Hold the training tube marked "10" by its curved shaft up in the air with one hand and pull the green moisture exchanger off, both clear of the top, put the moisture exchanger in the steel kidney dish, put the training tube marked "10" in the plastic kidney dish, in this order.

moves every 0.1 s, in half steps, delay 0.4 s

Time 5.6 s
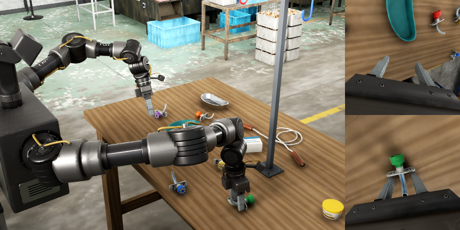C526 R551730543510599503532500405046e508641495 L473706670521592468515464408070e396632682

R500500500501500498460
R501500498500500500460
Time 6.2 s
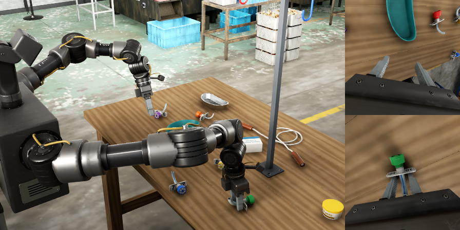C526 R551730543511599504532500405017e508642495 L473706670521592468515464408070e396632682

R500486500
R500472500e496476502
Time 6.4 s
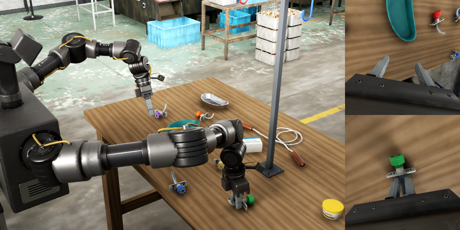C526 R551730543511599504532500405013e508642494 L473706670521592468515464408070e396632682

R494456508501496503500
R488446521502490504500
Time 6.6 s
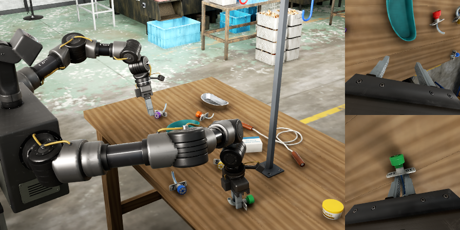C526 R551730543511599504532500405013e508642494 L473706670521592468515464408070e396632682

R479454541505480503500
R468472560507472505500
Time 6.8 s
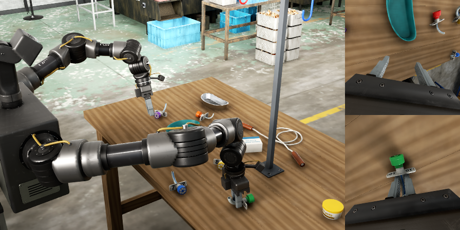C526 R551727543511599504532500405013e507639494 L473706670521592468515464408070e396632682

R462484573510468507500
R460488579512464508500
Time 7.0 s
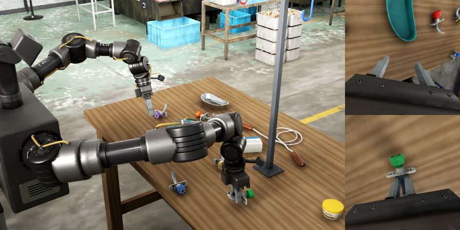C526 R550721545510599505535501407013e507636495 L473706670521592468515464408070e396632682

R461488578510464507500
R460488579511464505500e497494537
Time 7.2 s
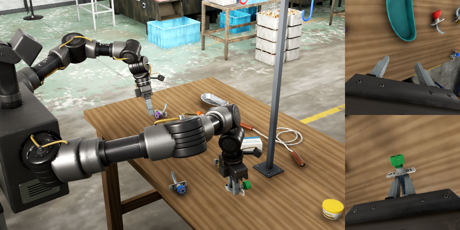C526 R546718551507599508545504411013e506634497 L473705670521592468515465408070e396632682

R459490581514464505500e495490535
R458488578515464503500
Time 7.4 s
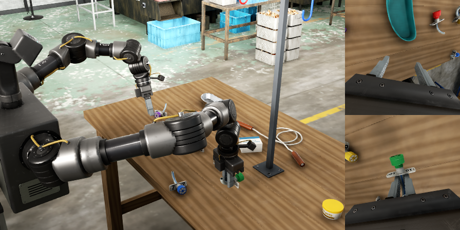C526 R542717560503599513556509418013e506634501 L473706670521592468515464408070e396632682

R459488576515466503500
R460488579516466501500
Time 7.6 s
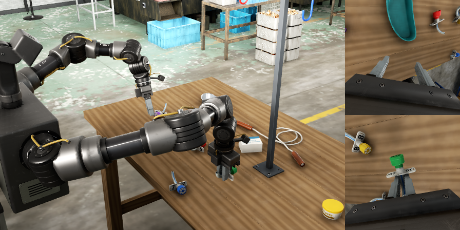C526 R538716569499599517567513427013e506633506 L473706670521592468515465408070e396632682

R460488579516466501500
R458488578517464500500
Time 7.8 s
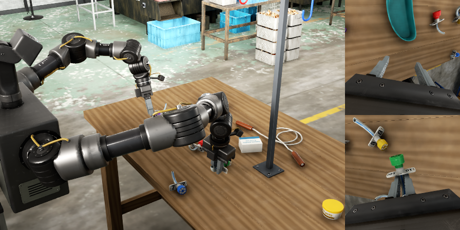C526 R533714577495597522576518438013e505633509 L473706670521592468515464408070e396632682

R458488578517466500500 L500496500498502499500
R461488578518466498500 L503492499498504496500
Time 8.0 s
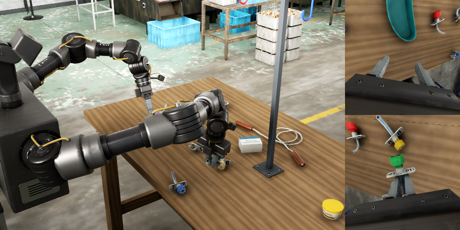C526 R529713586491596527583522449013e505633514 L473706670521592468515465408070e396632682

R461488578518466498500e489500541 L507486500496506492500
R458486578519468496500 L509480501494508491500
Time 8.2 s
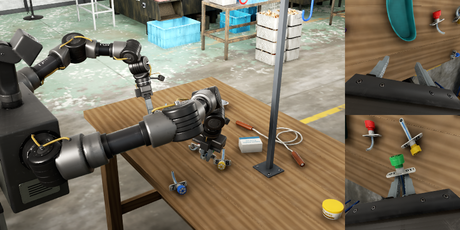C526 R524712595487594531589525463013e504634518 L473706670521592468515464408070e396632682

R460486579521470495500 L510474502492512487500
R461488578521468495500 L513468502490514483500
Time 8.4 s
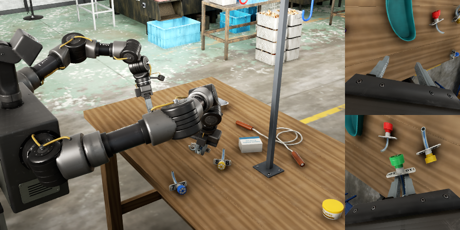C526 R520711603483592535594526476013e503635523 L473705670522592467513464408070e396632682

R461486578521468495500 L516468501490516483500
R458486578521470495500 L518468503490516483500
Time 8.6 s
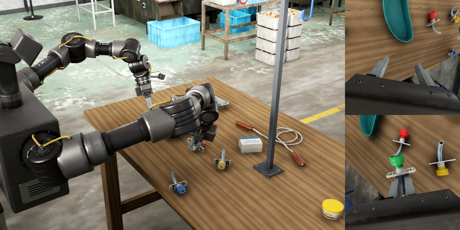C526 R515709612479590539596526490013e502634527 L474703670524590464509461408070e395632682

R459488576523470494500 L516466501491516482500
R461488578525470493500 L514466500491514482500
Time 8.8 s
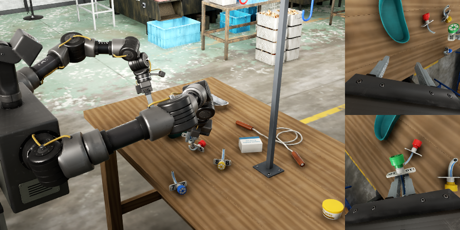C526 R511708621476587543597525504013e500636533 L476699670527587459502457410070e394632683

R461486578525472493500 L516466501491514482500
R458486578525472493500 L515468503491512482500
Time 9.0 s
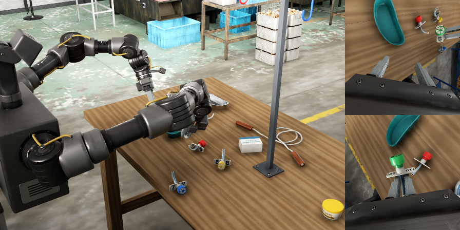C526 R506706629472584547596522517013e498637538 L478696670530584454493454411070e394632683

R460486575523474492500 L513472502493510483500
R464488570523476492500 L509476501495510487500
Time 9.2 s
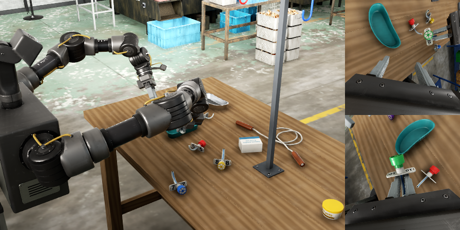C526 R502705638469580551594517530013e496639543 L479692670533580450485452414070e394631683

R474490552519482494500 L507482500497506491500
R484494530512490496500 L506490499497502493500
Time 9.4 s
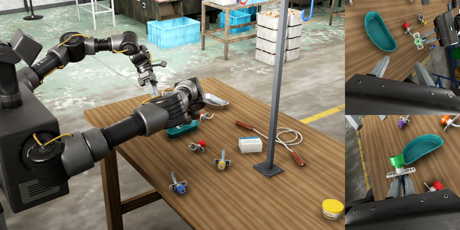C526 R497703646465576554590512542013e493640549 L481688671536576445477450416070e394632683

R494496513
R498500503501498498500
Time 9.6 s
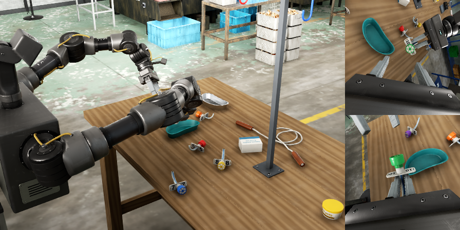C526 R493702654462573557586505551013e490642555 L482686671538572442471450418070e394632683

R500500500
hold
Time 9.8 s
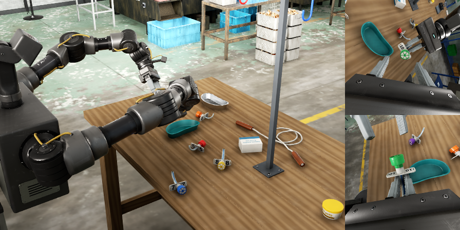C526 R491701658461571559584501555013e488643557 L483685671539571441469450419070e393632683

L501500498500500500478
L505506493
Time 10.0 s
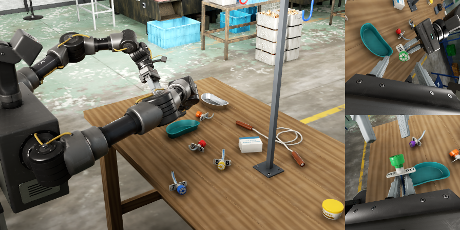C526 R491701658461571559583500555013e488644558 L483685671539571441469450419070e393632684

L509516484
L515526474
L519532469501500498500
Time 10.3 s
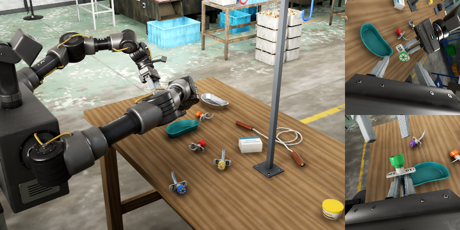C526 R491701659461571559583500556013e487644558 L483685671539571441469450419070e393632684

L515526474
L507516486
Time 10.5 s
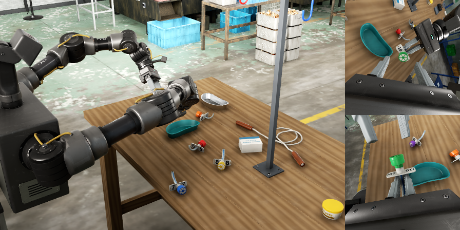C526 R491701659461571559583500556013e487644558 L483686670539571441469450419053e394633684

L503508492
hold
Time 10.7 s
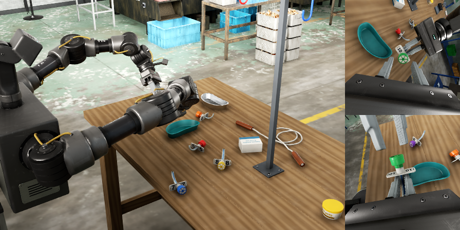C526 R491701659461571559583500556013e488644558 L485689667540571441469450419048e395636683

L501502498
hold
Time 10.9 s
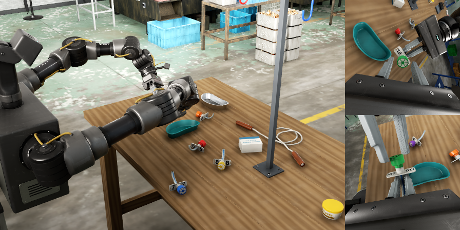C526 R491702658461571559583500556013e488644558 L487691664540571441469450419048e396637683

L501500498500500500460
L498498499500500500460
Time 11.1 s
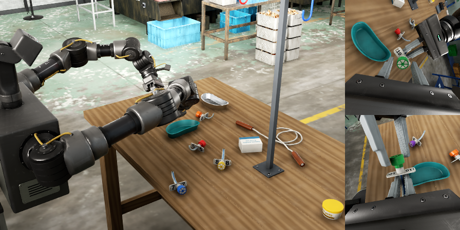C526 R491701658461571559583500556013e488644558 L487692664540571442469451419048e396638684

L498498499500500500460
L500500500500500500460
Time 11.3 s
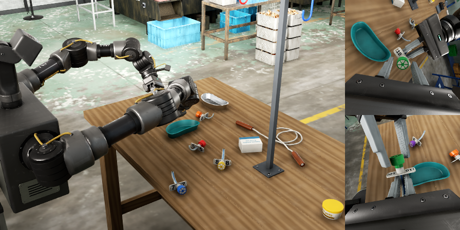C526 R491701659461571559583500556013e488644558 L487692664540571442469451419048e396638683

hold
L500500500
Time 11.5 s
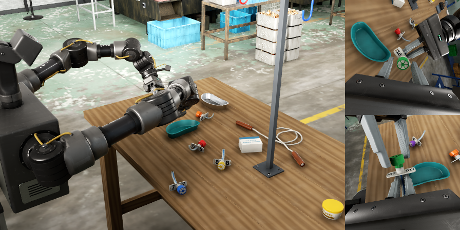C526 R491702658461571559583500556013e488644558 L487692664540571442469451419048e396638683

hold
L499496502
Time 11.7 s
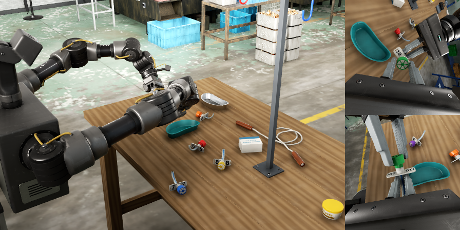C526 R491701658461571559583500556013e488644558 L487692664540571442469450419030e396638683

L497494505
L494488508
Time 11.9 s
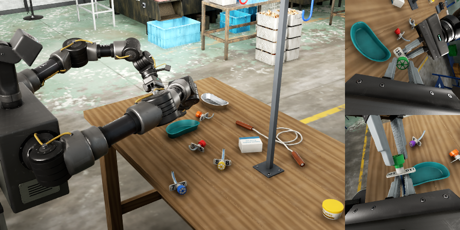C526 R491702658461571559583500555013e487644558 L487692664540571441469450419029e396638683

L491484513
L489478519
L485470526
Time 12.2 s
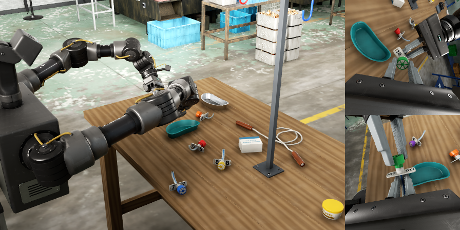C526 R491701659461571559583500555013e487644558 L487692664540571441469450419029e396638683

L482466529
L486476520
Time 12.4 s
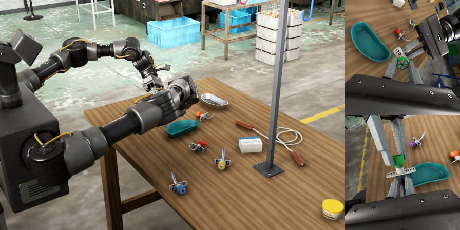C526 R491701659460570559583500556013e487643558 L487691664540571441469450419029e395637684

L492484512
L495492507
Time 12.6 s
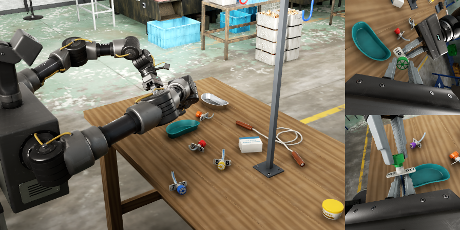C526 R491701659461570559583500556013e487644558 L486690666540571441469450419029e394635684

hold
hold
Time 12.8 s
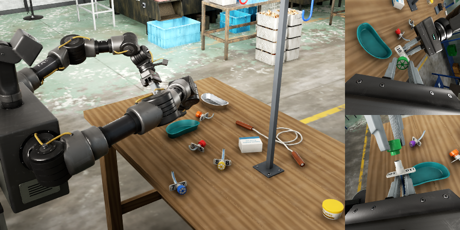C526 R491702658461571559583500556013e488644558 L484686669540571442469451419029e393633684

hold
B503500501
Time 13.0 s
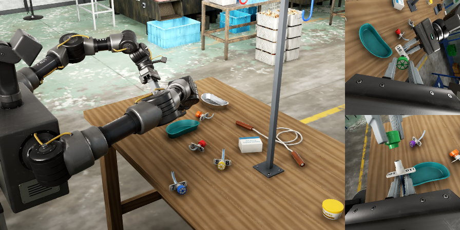C526 R491701658461571559583500556013e488644558 L483684670540571442469451419029e393633684

L500498500 B511500502
B522500504
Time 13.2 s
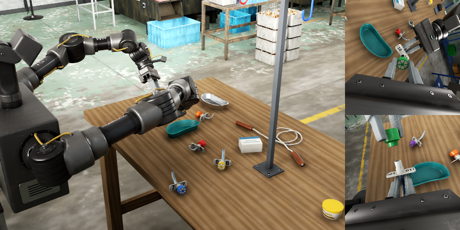C526 R491702658461571559583500556013e488644558 L483684670540571442469450419029e393632684

B533500506
L505506503 B543500508
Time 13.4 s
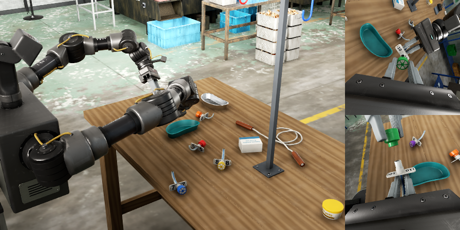C526 R491701659461571559583500556013e488644558 L483684670540571442469451419029e393633684

B551500509
B557501511
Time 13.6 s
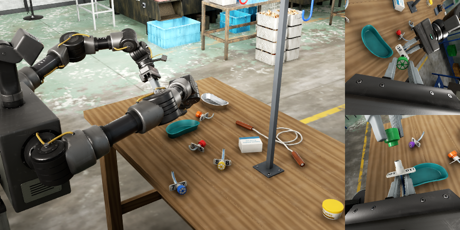C526 R494701661461571559583499556013e492644561 L485684673540571442469451419029e396632687

B561501512
B560501510
